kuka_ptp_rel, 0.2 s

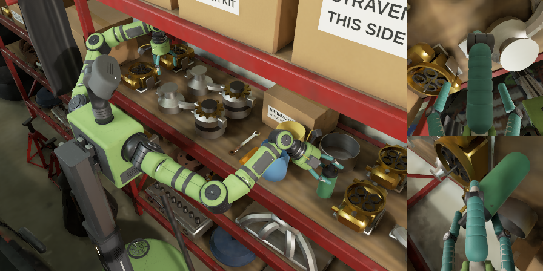R joints 46 88 -24 85 -132 74 -43, 468 -713 144, 47 -64 -60, -35 48 -80, 61. L joints 123 37 -102 79 114 -103 42, 507 210 159, 0 0 -100, 0 -100 0, 102. Torso joints 870. Camera -410 -1029 1120, 50 54 -68, 70 -71 -5

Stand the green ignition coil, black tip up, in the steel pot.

R: PTP_REL {A1 10.42, A2 -10.32, A3 0.39, A4 -2.97, A5 -8.09, A6 7.75, A7 -6.66}
R: GRIP(40.0)
L: PTP_REL {A1 -0.01, A2 -0.35, A3 0.01, A4 -0.13, A5 0.04, A6 0.00, A7 0.19}
